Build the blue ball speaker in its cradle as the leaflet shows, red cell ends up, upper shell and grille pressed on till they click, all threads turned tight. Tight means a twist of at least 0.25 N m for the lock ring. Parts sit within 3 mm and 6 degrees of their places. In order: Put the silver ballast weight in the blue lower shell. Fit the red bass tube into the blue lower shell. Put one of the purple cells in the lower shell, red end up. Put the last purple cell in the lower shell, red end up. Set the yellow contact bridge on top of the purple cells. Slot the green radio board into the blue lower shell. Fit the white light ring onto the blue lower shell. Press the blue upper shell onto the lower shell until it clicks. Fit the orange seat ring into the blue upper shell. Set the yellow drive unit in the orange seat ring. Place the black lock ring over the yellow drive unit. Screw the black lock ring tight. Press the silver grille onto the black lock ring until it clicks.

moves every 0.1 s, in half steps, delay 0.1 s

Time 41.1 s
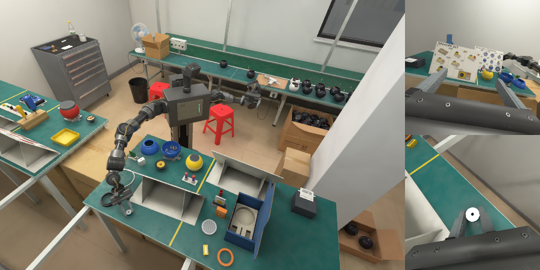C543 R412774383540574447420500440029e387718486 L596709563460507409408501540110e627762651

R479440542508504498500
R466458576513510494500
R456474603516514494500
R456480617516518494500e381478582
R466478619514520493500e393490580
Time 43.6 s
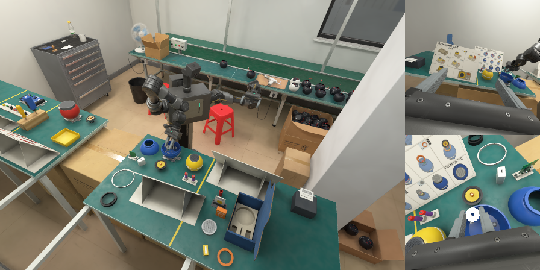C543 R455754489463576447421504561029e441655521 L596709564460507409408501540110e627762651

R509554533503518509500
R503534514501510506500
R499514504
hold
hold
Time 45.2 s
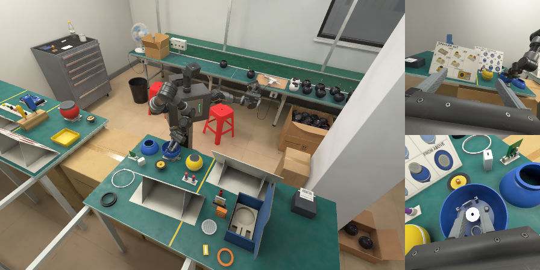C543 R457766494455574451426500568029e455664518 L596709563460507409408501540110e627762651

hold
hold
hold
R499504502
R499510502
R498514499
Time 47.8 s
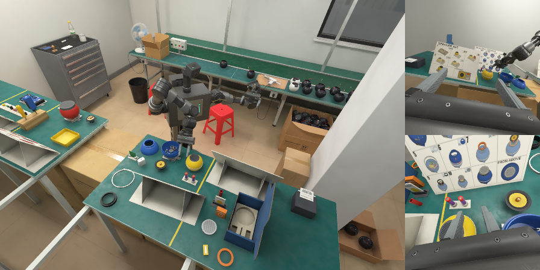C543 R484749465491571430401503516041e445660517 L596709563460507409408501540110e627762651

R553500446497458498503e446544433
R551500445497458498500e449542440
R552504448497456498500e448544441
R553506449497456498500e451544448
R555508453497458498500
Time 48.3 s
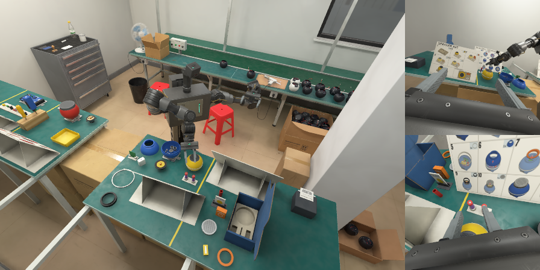C543 R497750452517569430402504480044e433669503 L596709563460507409408501540110e627762651

R554510455497458498500
R556512456497458498503
R556514456497456498500
R558514457497456498500
R558514457497456498500e476566457
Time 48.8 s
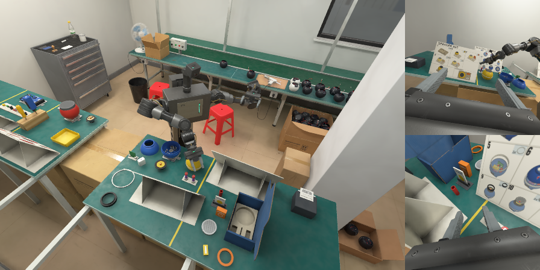C543 R510752441541567438415504448047e426680494 L596709563460507409408501540110e627762651

R558516457497458498500
R560518456497458498500
R563516453497458498500
R565516452497458498500
R568518449497458498500
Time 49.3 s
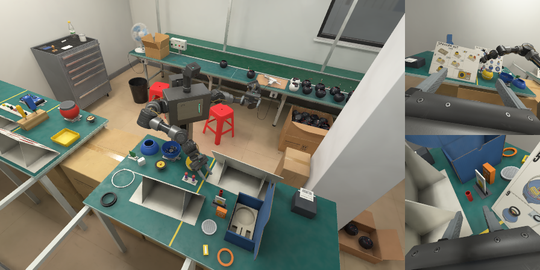C543 R527756429561565456440502420047e428694487 L596709563460507409408501540110e627762651

R568520449497460498500
R565520450497464498500
R552518462498472499500
R537514477498482499500
R518508491498492499500
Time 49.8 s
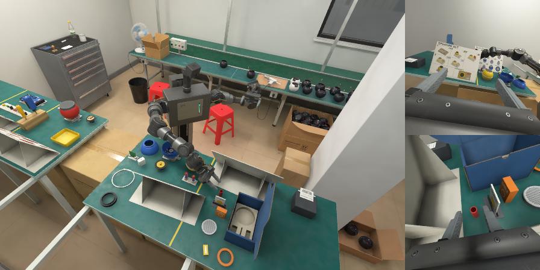C543 R539760419570565470460501408047e443706485 L596709563460507409408501540110e627762651

hold
hold
R500500500
hold
hold
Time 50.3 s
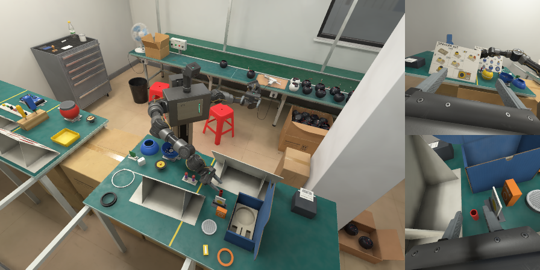C543 R539760419571564470461500408047e444707485 L596709563460507409408501540110e627762651

R506518499
R512534496500500500493
R518546495
R519544493500500500487
R515538496
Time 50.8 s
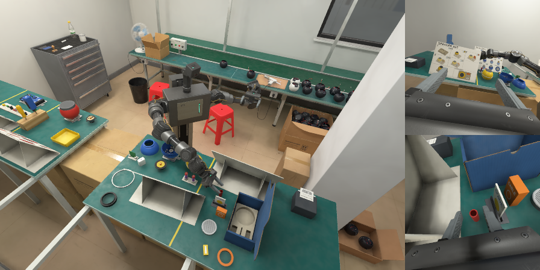C543 R543769418571564471461501408047e448713485 L596709563460507409408501540110e627762651

R511528498
R507514497
hold
hold
hold
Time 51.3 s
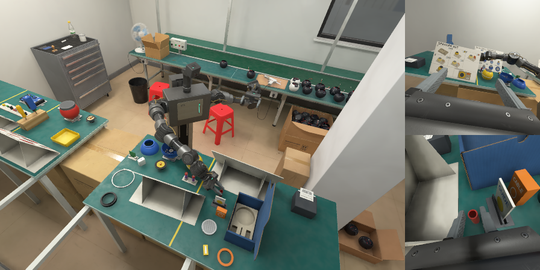C543 R544771418571564471461500408034e451716485 L596709563460507409408501540110e627762651

R499500502500500500466
hold
hold
hold
R498488499
R498468499
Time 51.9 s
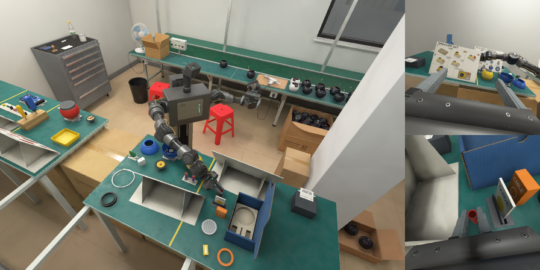C543 R544771418571564471461500408020e450716485 L596709563460507409408501540110e627762651

R497446501
R494432508
R481430526499498497500
R458438552498498496500e416426499
R440446575499498494500
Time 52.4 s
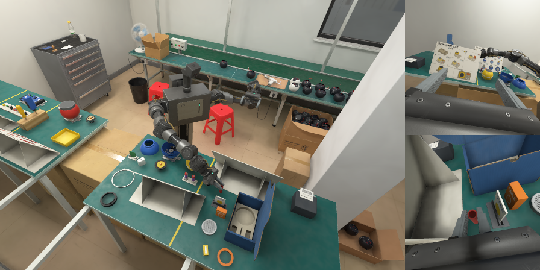C543 R541757422572563470462500408020e442704485 L596709563460507409408501540110e627762651

R431450586
R431452589501498498500
R436454589
R438458586502500504500
R441460581
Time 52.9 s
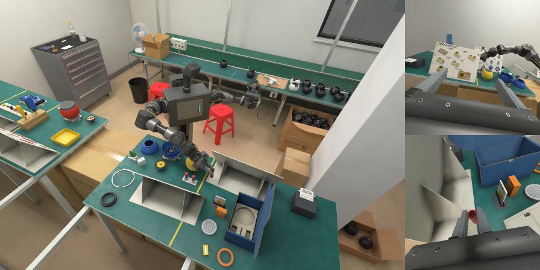C543 R526746441573561470462500407020e417689489 L596709563460507409409501540110e627762651

R451466566501500506500e448454530
R466476547502500504500
R481488526502500504500
R493496510
hold
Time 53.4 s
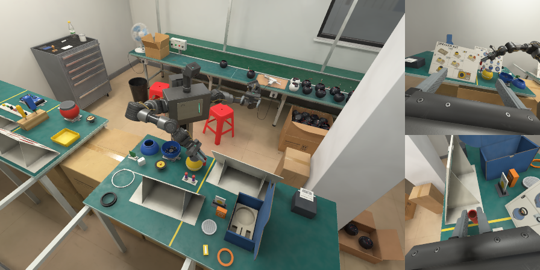C543 R516740453571564470461500408020e408683494 L596709563460507409408501540110e627762651

hold
hold
B500500499
B500500492
B500500480
R496500499 B500500464
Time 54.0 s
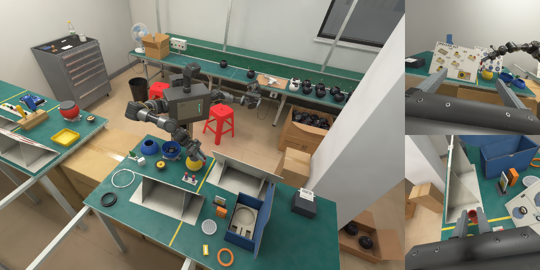C543 R515740453570564470460500408020e406683495 L595709562459507409409501541110e628762647

R494500498 L495498497 B500500450
B500500440
R496500499 B500500431
L498500499 B500500427
B500500424
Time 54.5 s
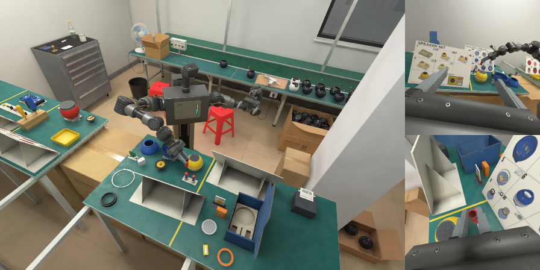C543 R475740448562564454440500420020e381683513 L579709535439507421421501561110e631761613

R499500502500502500500 B500500426
B500500432
B500500440
R503498499 B500500450
B500500462
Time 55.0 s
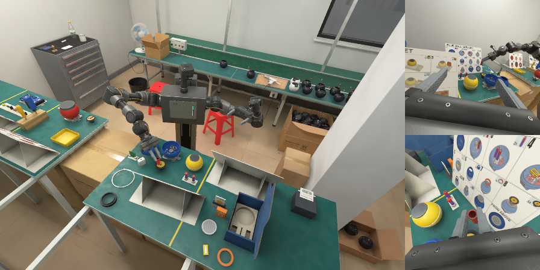C543 R438740452550564441423500436020e359683538 L559709514423507437436501577110e626761576

R503500499 L502500501 B500500477
L503500502
R504500501500498500500 L505500503
hold
hold
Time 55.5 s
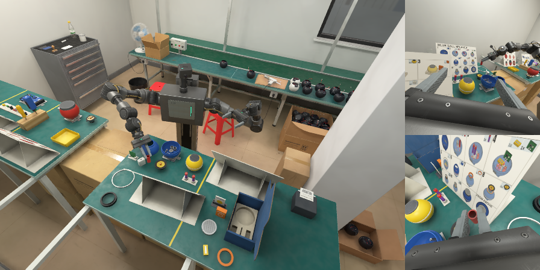C543 R430740454546564439420500440020e357683543 L554709509419507441441501581110e625762570

hold
R512502522499496497500
R527502547498490496500
R547500577496480495500
R555496594497472493500
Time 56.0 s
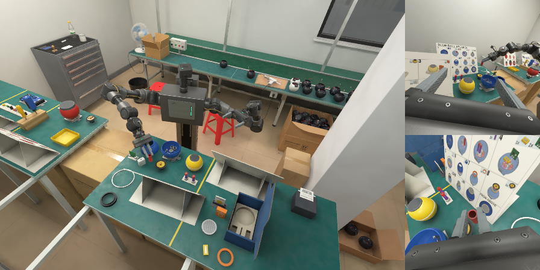C543 R435740461552562441424501435020e354683545 L554709509420507441441501581110e625762570

R562496606499466494500e477498523
R560500608501462498500e485496519
R558516608502460501500e488500511
R549534607501460503500e486512503
R533556592499466504500e487522494
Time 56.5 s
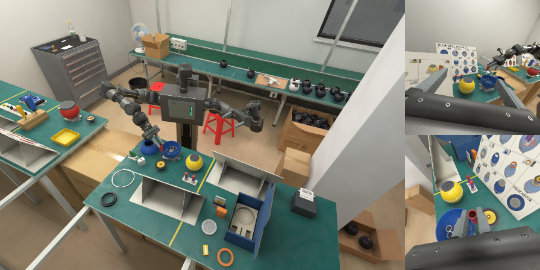C543 R447742485566561457445502417020e350684548 L554709509420507441441501581110e625762570

R517566572501472506500e489528488
R505560547501480506500e494526487
R502542526502486504500
R501522510
hold
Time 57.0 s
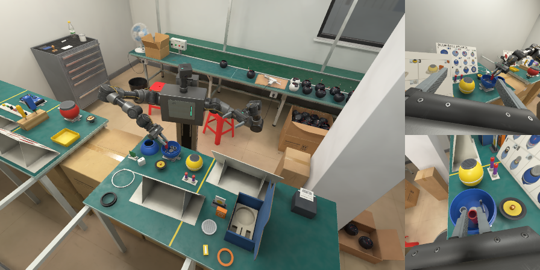C543 R451754498571564471461500408020e348689546 L554709509420507441441501581110e625762570

R499502502
hold
hold
hold
R500504500
R500510500
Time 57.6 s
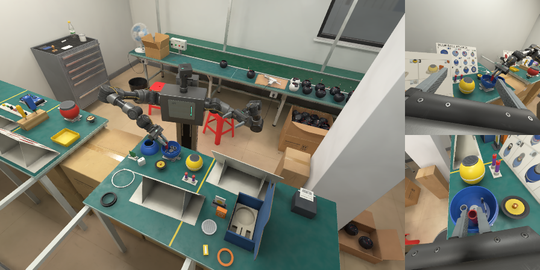C543 R451755498571564471461500408020e348689546 L554709509420507441441501581110e625762570

R500512500
R500512500
R500510500
R502508501
R502508501
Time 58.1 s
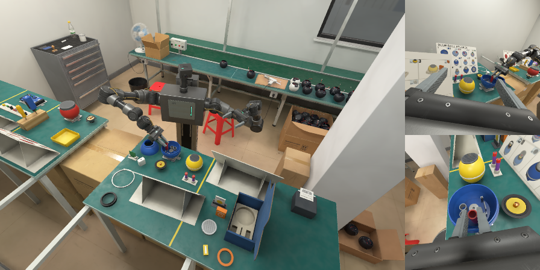C543 R451758498571564471461500408020e348691544 L554709509420507441441501581110e625762570

R500510500
R500510500
R500508500
hold
hold
